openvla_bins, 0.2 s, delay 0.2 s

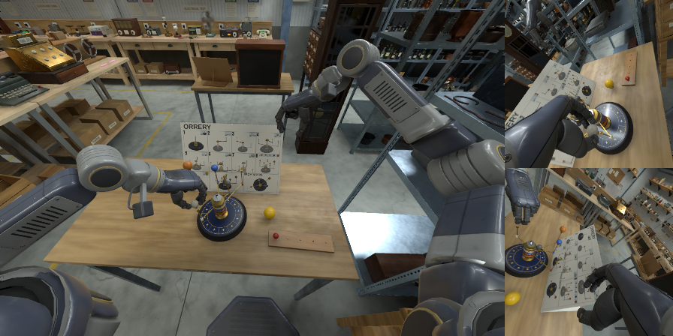R 123 -122 544, 0 69 73, -87 -36 34, 38, tips 15 20 124, 24 73 125, 6 73 125, -10 40 66, -21 39 60. L -171 101 493, -1 69 73, -80 43 -42, 17, tips 15 -30 124, 23 -62 125, 6 -62 126, -10 -42 59, -21 -41 54. Base. Camera 1483, 0 -69 -72

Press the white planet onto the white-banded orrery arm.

128 128 128 128 128 128 100 128 128 128 128 128 128 128 128 128 128 128 128 128 128 128 128 128 128 128 128 128 8 128 128 128 128 128 128 128 128 128 128 128 128 128 128 128 128 128 128
